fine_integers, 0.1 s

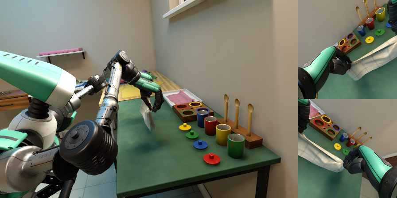R 597 -16 932, 0 1 -100, 100 1 0, 0, tips 18 42 123, 22 55 125, 4 56 125, -13 51 122, -28 52 110. L 602 172 930, 1 0 -100, -100 0 -1, 0, tips 16 -43 123, 22 -55 125, 4 -53 124, -13 -51 122, -28 -52 109. Base. Camera 503 -672 1189, 12 94 -31, 98 -16 -11
59694,-1644,93172,-22032,-22329,-82,0,1762,4169,12298,2163,5462,12508,427,5566,12485,-1281,5050,12151,-2810,5218,10960,60171,17201,93025,-22129,22152,-70,0,1573,-4299,12265,2154,-5528,12532,418,-5343,12374,-1285,-5050,12172,-2780,-5205,10933,0,0,0

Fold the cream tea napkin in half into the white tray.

59702,-1513,93171,-22049,-22339,-35,0,1766,5564,11729,2034,4620,12152,385,5132,12298,-1280,5106,12149,-2791,5303,10960,60172,17358,93002,-22142,22170,-92,0,1679,-5605,11714,2044,-4539,12148,433,-5092,12257,-1285,-5130,12172,-2761,-5269,10932,1252,4343,63
